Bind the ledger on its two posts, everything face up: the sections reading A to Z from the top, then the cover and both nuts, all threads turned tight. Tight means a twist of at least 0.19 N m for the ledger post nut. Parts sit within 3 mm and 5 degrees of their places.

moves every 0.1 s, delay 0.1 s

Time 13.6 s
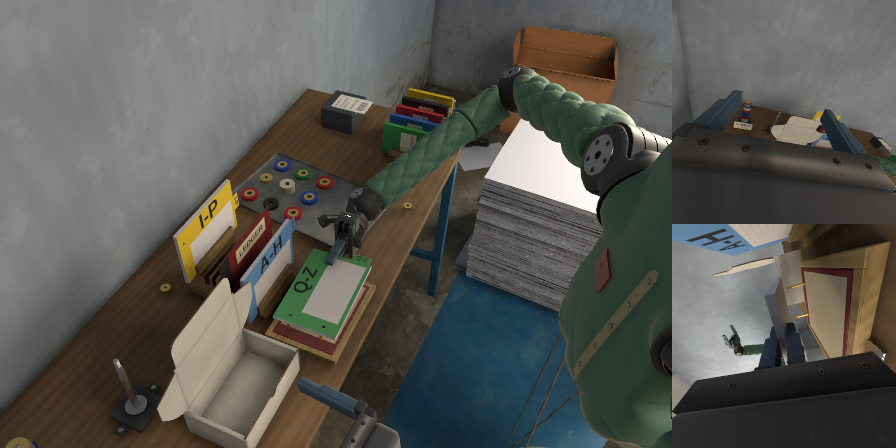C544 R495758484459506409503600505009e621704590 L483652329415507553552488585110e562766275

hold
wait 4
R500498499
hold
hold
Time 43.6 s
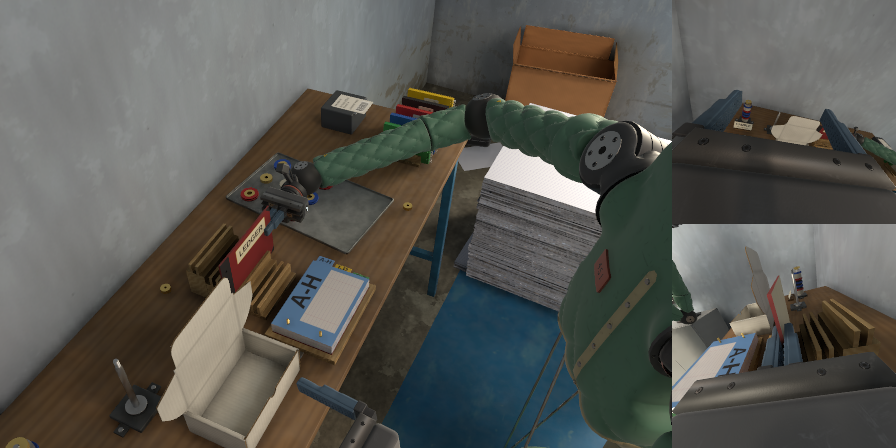C544 R457747502458500409409500542004e600718581 L483653329415508553552488585110e562766275

R501475499
R502456499500500499500
R509455501497500494500
R517466504494500488500
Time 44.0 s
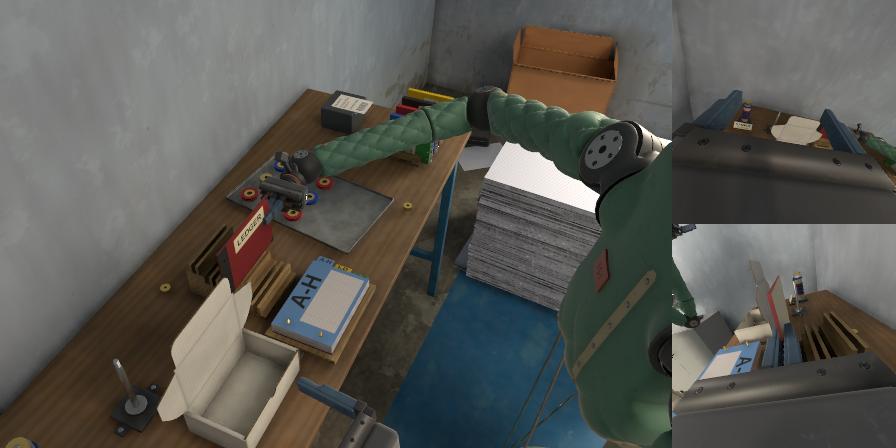C544 R457736502458501409409501542004e601714583 L483652330415508553552488585110e562766275

R521481504492500484500
R520493501492500483500
R518503496492500483500
R518508493492500483500
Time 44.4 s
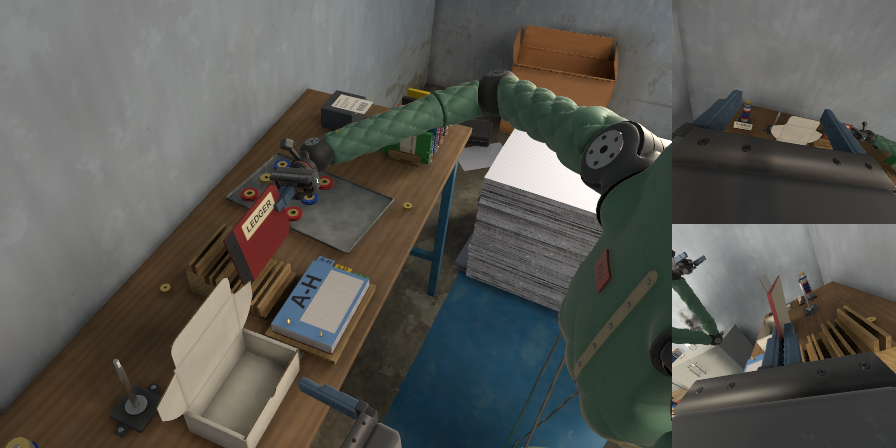C544 R466730503458501409413530540004e608704588 L483652329415507553552488585110e562766275

R518511492492501482500
R518512491493501482500e504494502
R518511491493500483500e502494502
R518511491492500483500
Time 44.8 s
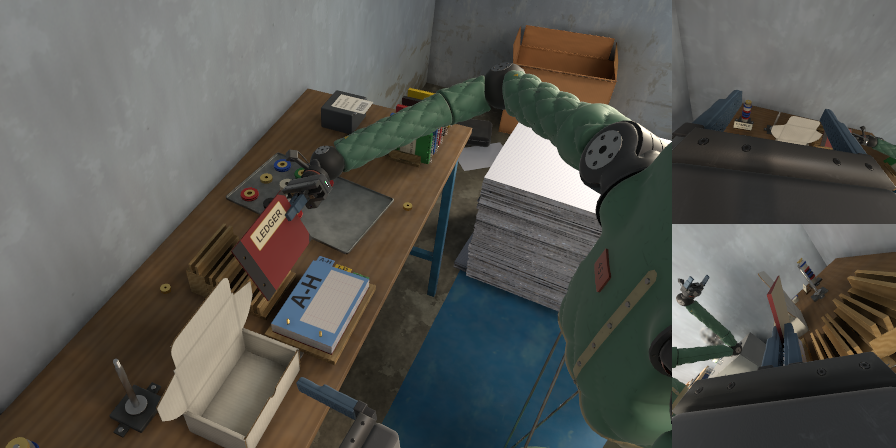C544 R473736500458502409425555536004e612700590 L483652329415507553552488585110e562766275

R518512490492500483500
R518511491492500483500
R518512491493500483500
R518512491493501482500
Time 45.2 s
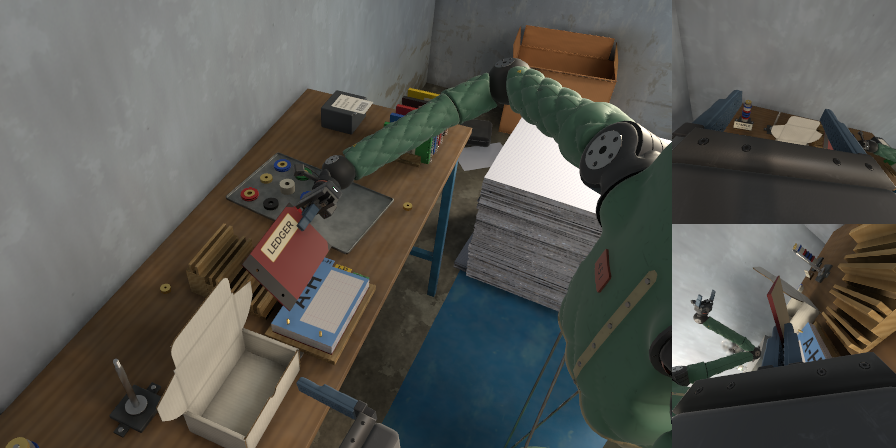C544 R479741497458502409440574530004e614699590 L483652329415508553552488585110e562766275

R518511490492501482500
R518512490492501483500
R517512491492500483500
R517512491492500483500
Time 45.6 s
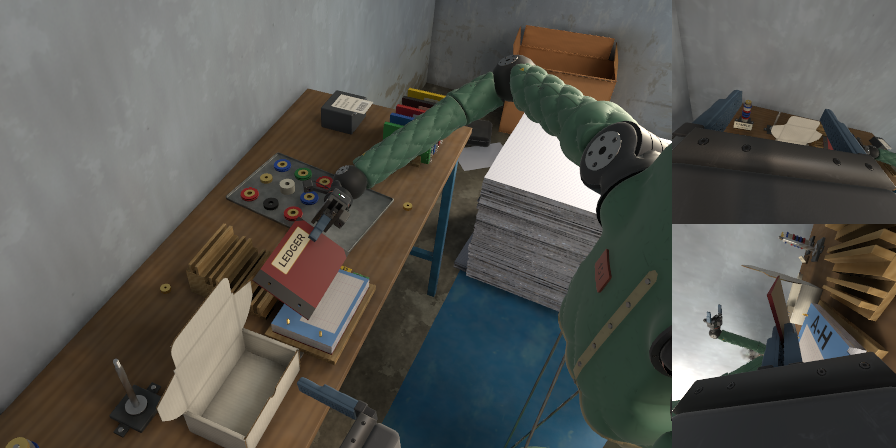C544 R486747493458504409461590522004e617697591 L483652329415507553552488585110e562767275

R517513490492500482500
R516514488493501483500
R513516485493501483500
R510517483493501484500
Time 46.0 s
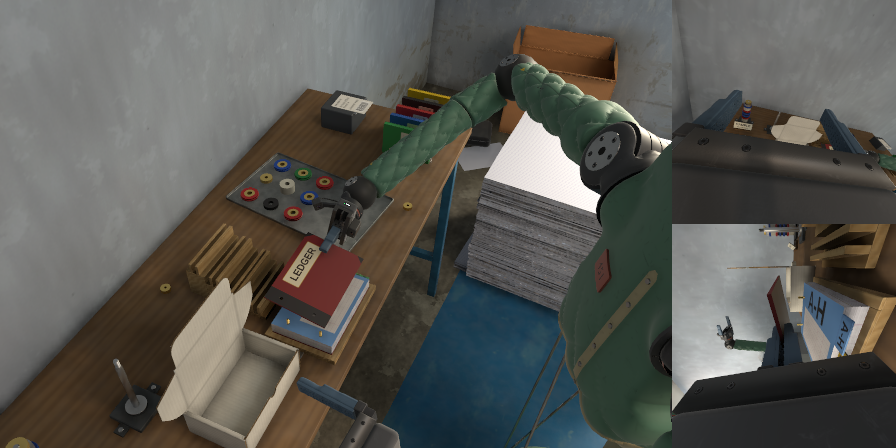C544 R493753489458505409486598512004e618697592 L483652329415508553552488585110e562766275

R507513486494500488500
R504507492496500493500
R502502496
R501499498500500499500
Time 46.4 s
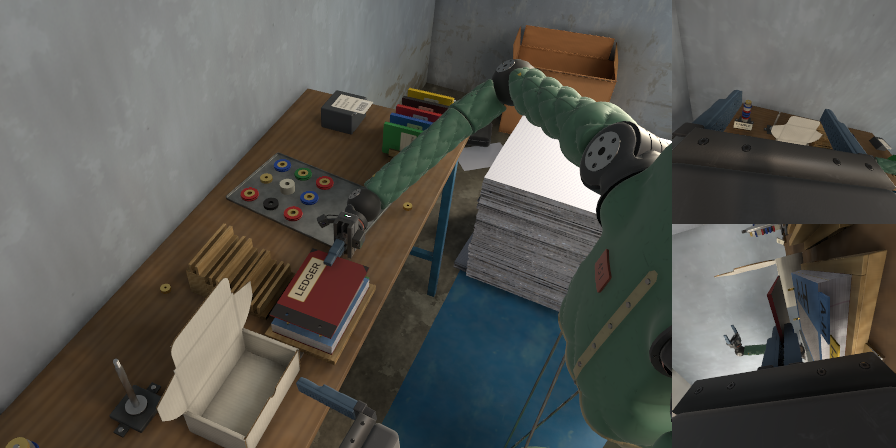C544 R495758485458505409502600504004e617700591 L483653329415508553552488585110e562766275

hold
hold
hold
R501502499
R501505499
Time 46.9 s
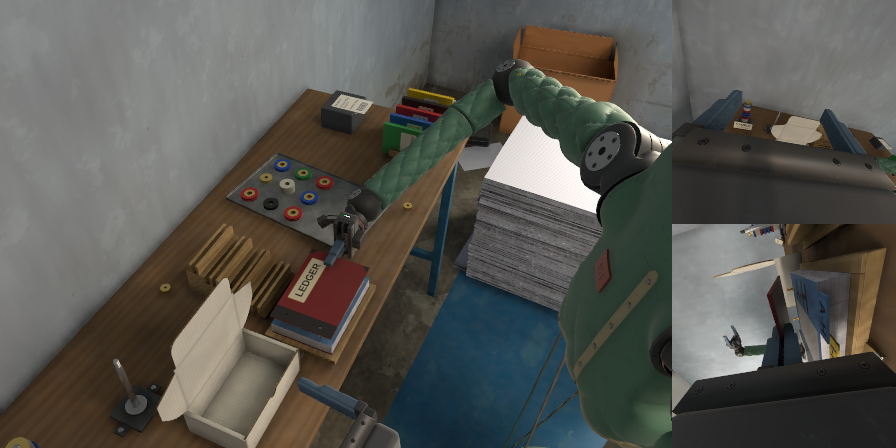C544 R495758484459505409502600505004e617700591 L483652329415507553552488585110e562767275

R501506499
R501506499
R502506499501500500500
R502505499502500499500
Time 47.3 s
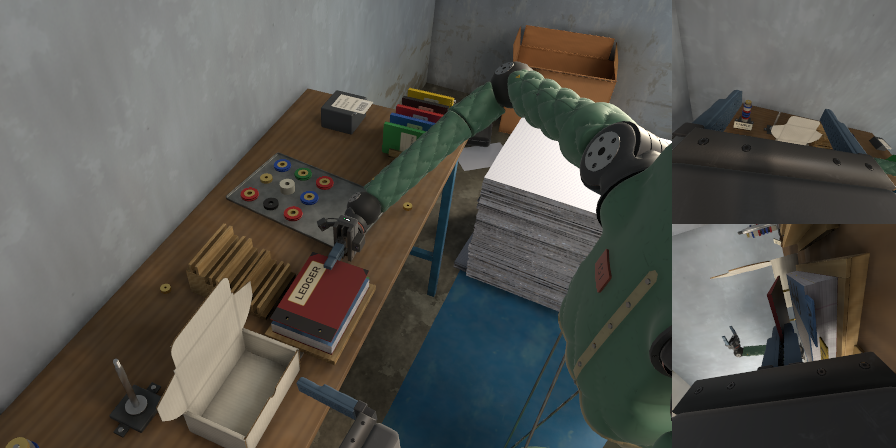C544 R495761484458505409502600505004e616701590 L483652329415508553552488585110e562766275

R501502500502500499500
R501500500502500499500
R500498499
R500498499
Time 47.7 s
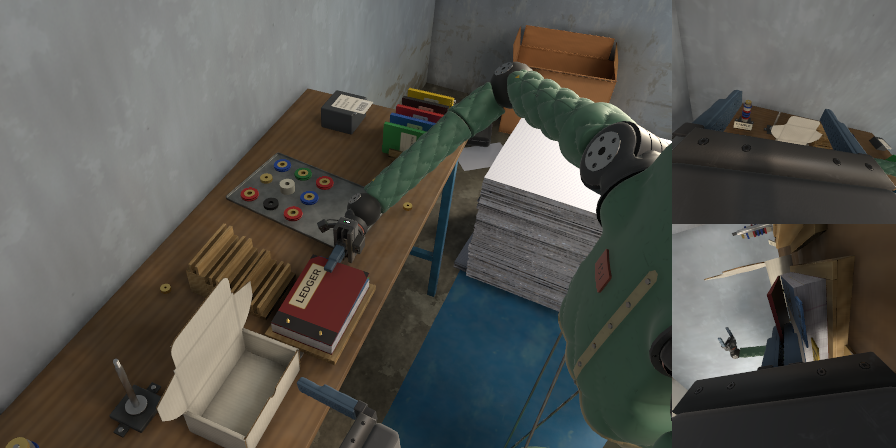C544 R495763485459508409503600507004e616701590 L483652329415507553552488585110e562766275

R500498498501500500500
R501498498
R502499498
R503499499501500500500
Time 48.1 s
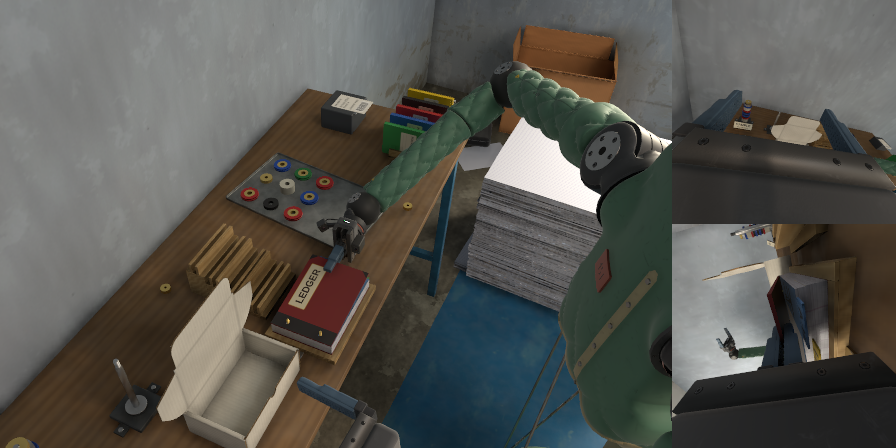C544 R494763484459509409504600509004e616701590 L483652329415508553552488585110e562766275

hold
R501498499
hold
hold
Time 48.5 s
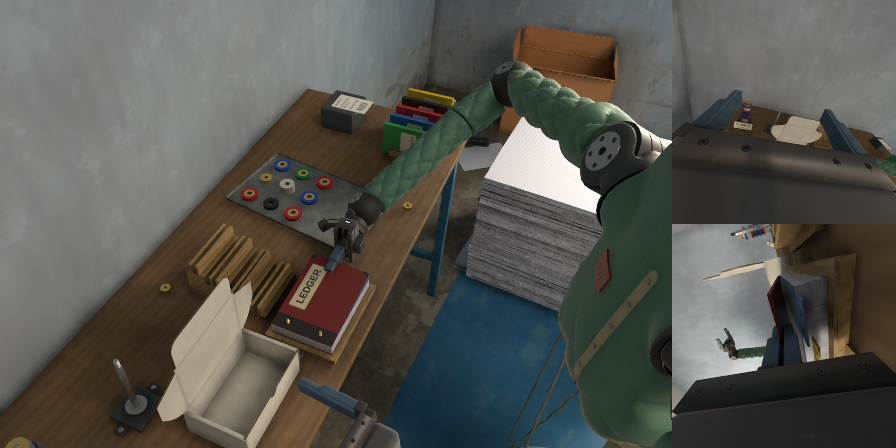C544 R495763484458509410504600509004e616701590 L483652329415507553552488585110e562766275

R501499500
hold
hold
R501498499
R501497499501500500510
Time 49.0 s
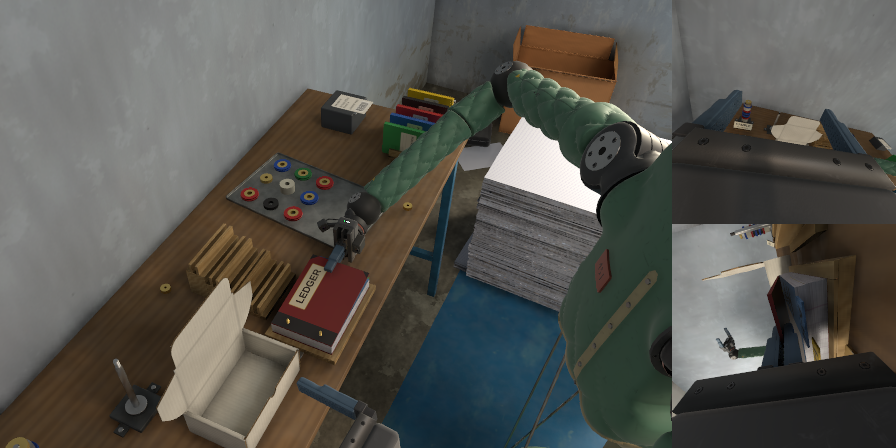C544 R495763484459509409504600509004e616701590 L483652329415508553552488585110e562766275

R501497499501500500508
hold
hold
R502499501
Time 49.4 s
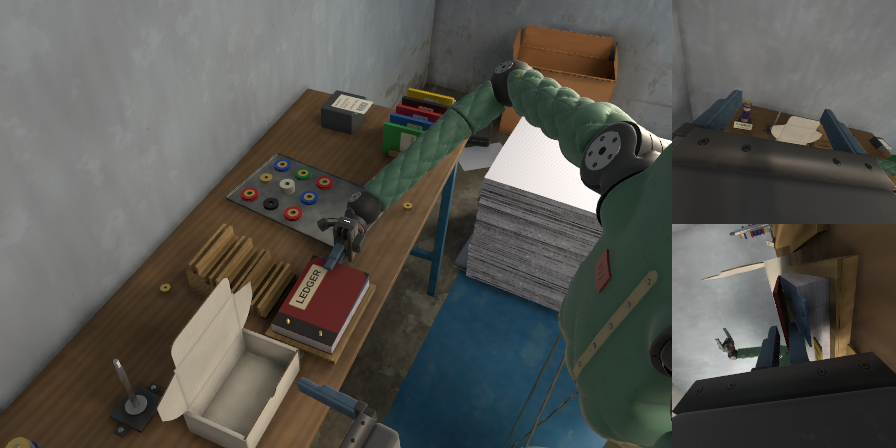C544 R495763484459510409504599509013e616700590 L483652329415508553552488585110e562766275

R507499512e502493502
R513497525
R518491535
R520485538500500500532
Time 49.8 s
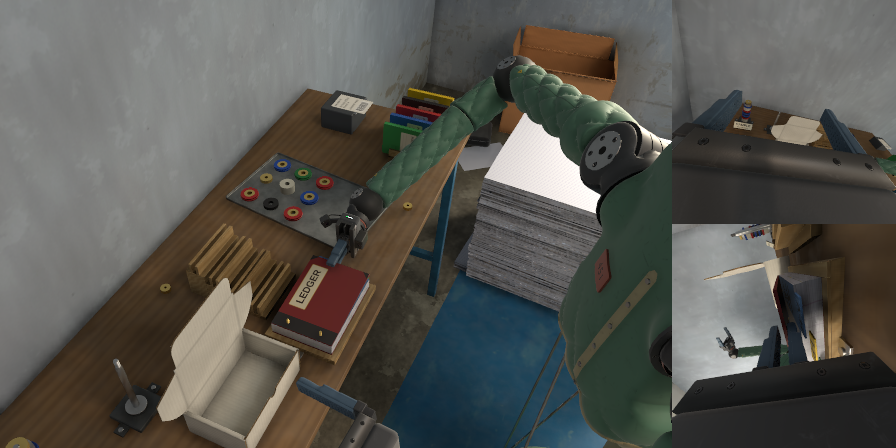C544 R497763490459510410504599510012e618696592 L483653329415508553552488585110e562766275

R519475535502500499500
R517469528505499498500
R518478522510498496500
R520492521515497493500
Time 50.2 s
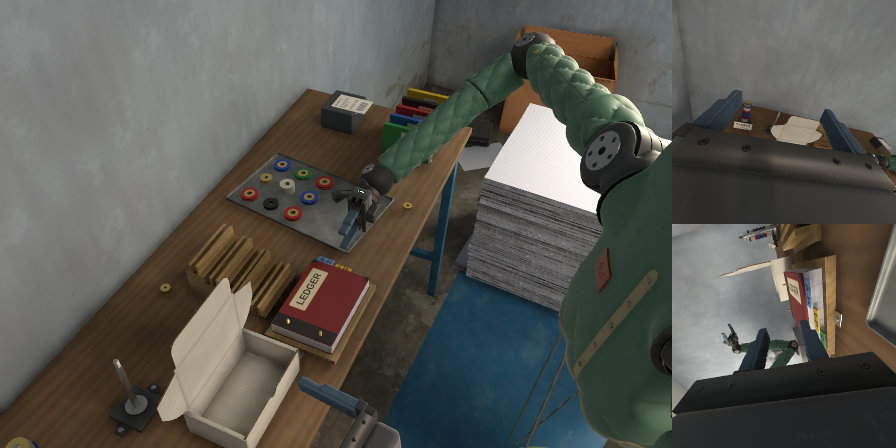C544 R504754504459514410505599513044e628681595 L483652330415507553552488585110e562767275

R522500522517496492500
R522501522518496493500
R522501522518497494500
R523500523518497493500
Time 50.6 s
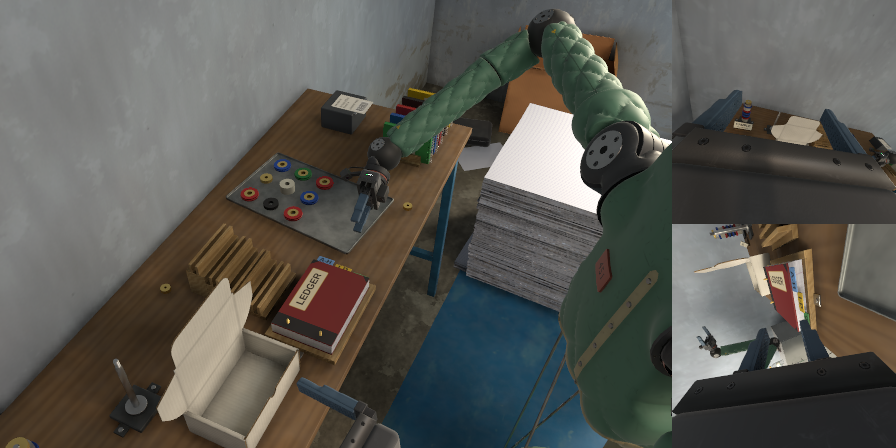C544 R513753513466538414514593535044e635668596 L483653329415507553552488585110e562767275

R523500522518496493500
R523500523519496493500
R522501523518497494500
R523501524518497494500
